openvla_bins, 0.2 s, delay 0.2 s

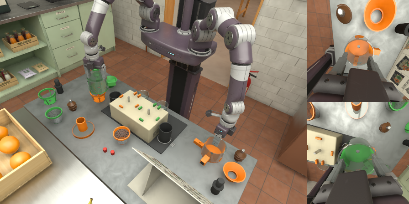R -317 -141 1090, -4 72 69, -97 -18 14, 82. L 323 183 957, -5 73 68, -69 47 -55, 62. Base. Camera 903, 4 -73 -68

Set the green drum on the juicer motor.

160 139 111 126 148 147 244 128 128 128 128 128 128 168 128 128 128
